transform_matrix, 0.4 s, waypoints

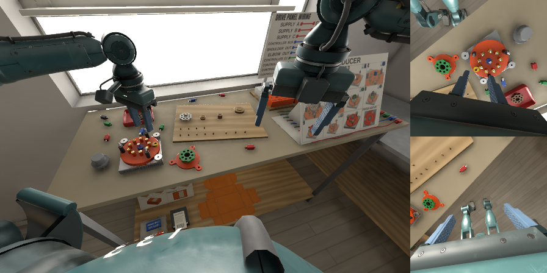R 407 -86 220, 0 0 -100, 0 -100 0, 110. L 407 300 138, -3 2 -100, 25 97 1, 42. Base. Camera 109 22 425, 71 19 -68, 26 -97 0
right matrix: 1.000 0.000 0.001 0.407 0.000 -1.000 0.000 -0.086 0.001 0.000 -1.000 0.220; gripper: 0.110
left matrix: -0.967 0.252 -0.033 0.407 0.251 0.968 0.015 0.300 0.036 0.006 -0.999 0.138; gripper: 0.042
base: 0.000 0.000 0.000

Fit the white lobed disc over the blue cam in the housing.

right matrix: 1.000 0.000 0.000 0.408 0.000 -1.000 0.001 -0.086 0.000 -0.001 -1.000 0.219
left matrix: -0.517 0.847 -0.125 0.473 0.821 0.532 0.208 0.283 0.243 0.005 -0.970 0.148; gripper: 0.062
base: 0.000 0.000 0.001
